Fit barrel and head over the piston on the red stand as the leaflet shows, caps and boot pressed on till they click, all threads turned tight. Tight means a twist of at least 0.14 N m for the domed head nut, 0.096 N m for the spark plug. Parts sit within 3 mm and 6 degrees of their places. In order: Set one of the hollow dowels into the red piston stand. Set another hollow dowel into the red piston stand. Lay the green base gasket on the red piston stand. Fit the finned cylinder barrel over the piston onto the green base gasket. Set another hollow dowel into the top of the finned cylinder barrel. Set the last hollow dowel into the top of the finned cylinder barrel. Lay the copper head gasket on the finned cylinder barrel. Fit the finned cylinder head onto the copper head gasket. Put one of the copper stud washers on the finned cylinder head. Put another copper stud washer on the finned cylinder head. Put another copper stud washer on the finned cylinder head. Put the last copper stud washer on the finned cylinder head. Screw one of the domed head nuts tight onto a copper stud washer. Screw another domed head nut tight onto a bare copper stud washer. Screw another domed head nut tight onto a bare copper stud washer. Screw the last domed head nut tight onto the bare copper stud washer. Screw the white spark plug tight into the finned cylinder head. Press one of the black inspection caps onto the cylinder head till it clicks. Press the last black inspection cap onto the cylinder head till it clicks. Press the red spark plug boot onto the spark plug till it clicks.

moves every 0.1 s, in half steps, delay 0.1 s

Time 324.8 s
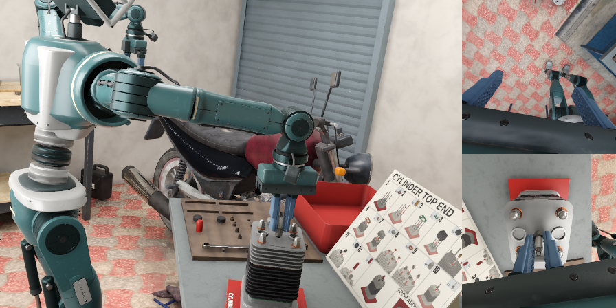C516 R535602480500600499400500504015e461539470 L417561704500600500556500417110e342511698

R497504500500618500500
R497504500502616499500e500498500
R497504500502616499500
R497504500501618502500
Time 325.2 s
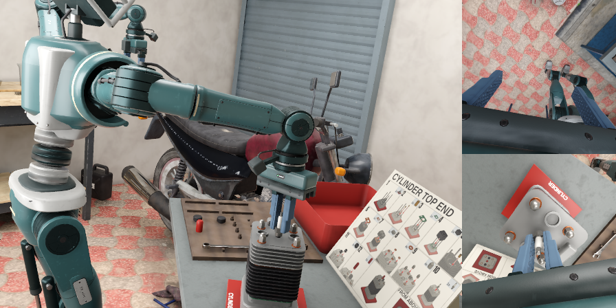C516 R535602480501600500439501580015e460538470 L417561704499600500556500417110e342511698

R497504500501616502500e500500500
R496504501501616502500
R496504501501616502500
R497504502501618502500
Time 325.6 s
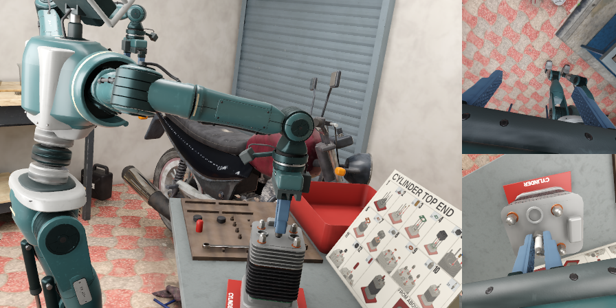C516 R535602480500600499511500599015e461537470 L417560704500600500556500417110e342511698

R497504502501618502500e501496502
R497504502503616500500
R497504502502616499500
R497504502501616502500e500500500
